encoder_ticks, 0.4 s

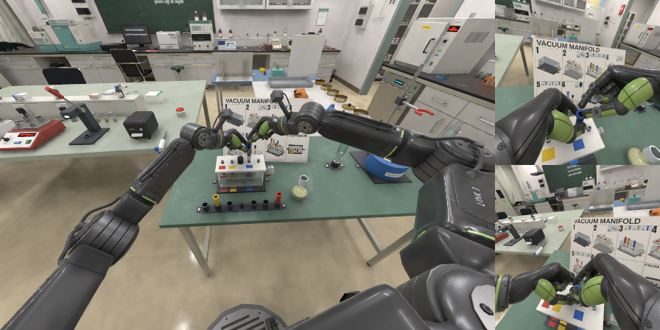R joints 88 63 -83 105 72 -41 82, 574 -201 220, 19 68 -71, 96 -27 0, 0, tips 15 37 124, 16 56 126, 6 43 74, -10 40 66, -21 39 60. L joints 66 -1 -54 67 57 -55 53, 576 -193 177, -20 -69 -70, -96 27 0, 2, tips 17 -35 124, 16 -61 125, 7 -45 65, -10 -42 57, -22 -41 52. Torso joints 373. Base. Head -19 42. Camera 103 -29 549, 70 -24 -67, -32 -95 0
3044,2768,1098,3247,2862,1579,2976,0,15,37,124,16,56,126,6,43,74,-10,40,66,-21,39,60,2801,2032,1437,2811,2700,1427,2651,2,17,-35,124,16,-61,125,7,-45,65,-10,-42,57,-22,-41,52,373,0,0,2048,1833,2526

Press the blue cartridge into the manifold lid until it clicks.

3041,2768,1098,3247,2857,1581,2978,0,15,37,124,16,57,126,6,43,74,-10,40,66,-21,39,60,2801,2032,1436,2810,2700,1427,2650,0,16,-42,122,17,-53,123,6,-45,65,-10,-43,57,-22,-42,52,373,0,0,2048,1834,2526
